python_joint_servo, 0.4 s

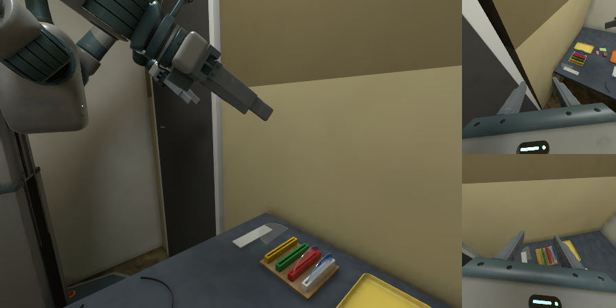R joints 41 122 -63 135 29 -19 -95, 458 -574 349, 83 -5 -55, -12 -99 -10, 78. L joints 142 1 -125 135 41 -41 -53, 485 -126 376, 56 -48 -67, -65 -76 1, 70. Torso joints 769. Camera 225 -921 359, 46 86 -23, 88 -47 -1
right.servo_j([0.724, 2.136, -1.093, 2.361, 0.505, -0.330, -1.664])
right.gripper.move(0.078)
left.servo_j([2.473, 0.016, -2.183, 2.352, 0.715, -0.708, -0.923])
left.gripper.move(0.070)
torso.move(0.769)

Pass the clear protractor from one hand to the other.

right.servo_j([0.293, 2.131, -0.833, 2.110, 0.541, 0.181, -1.625])
right.gripper.move(0.066)
left.servo_j([2.570, -0.187, -2.225, 2.070, 0.937, -0.203, -1.136])
